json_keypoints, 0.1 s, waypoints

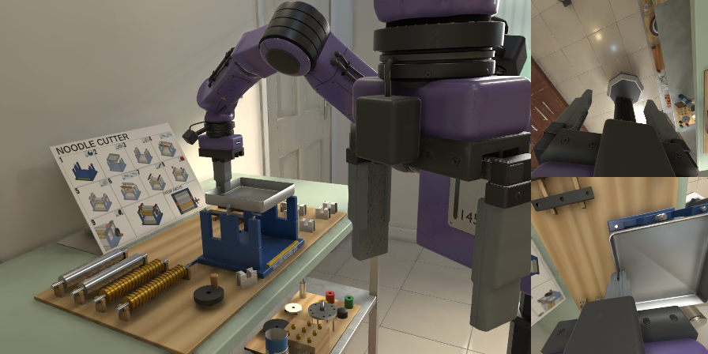R 306 -591 167, 1 0 -100, -53 85 0, 2. L 461 158 317, 0 0 -100, 0 -100 0, 94. Base. Camera 673 349 456, -44 -86 -26, -89 46 -4
{"right": {"points": [305.2, -591.7, 286.8, 312.0, -600.6, 166.8, 300.1, -581.7, 166.8]}, "left": {"points": [461.4, 157.6, 437.5, 461.5, 100.5, 317.5, 461.3, 214.5, 317.5]}, "base": [0.0, 0.0, 0.000]}

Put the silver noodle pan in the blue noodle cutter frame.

{"right": {"points": [305.4, -591.2, 266.8, 311.4, -599.6, 146.8, 300.7, -582.7, 146.8]}, "left": {"points": [461.4, 157.7, 437.5, 461.5, 100.6, 317.5, 461.4, 214.6, 317.4]}, "base": [0.2, 0.0, 0.000]}
